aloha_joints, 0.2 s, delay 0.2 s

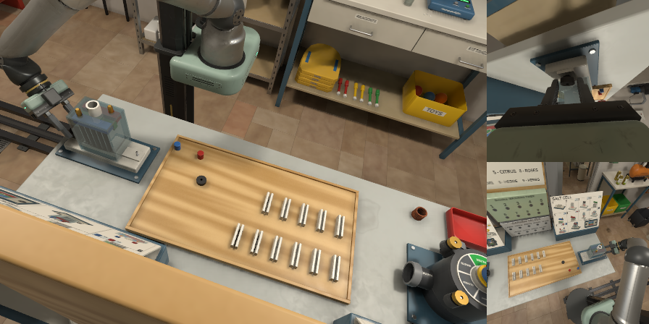R joints 115 55 -31 88 59 85 26, -226 -456 57, 66 -19 -73, 27 96 -1, 36. Torso joints 577. Base. Camera 296 -895 757, -7 59 -81, 95 28 13
[1.999, 0.953, -0.540, 1.534, 1.033, 1.478, 0.454, 0.33, 0.577, 0.000, 0.000, 0.000]

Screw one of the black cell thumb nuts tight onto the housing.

[1.955, 1.127, -0.483, 1.110, 0.564, 1.770, 0.053, 0.33, 0.577, 0.000, 0.000, 0.000]
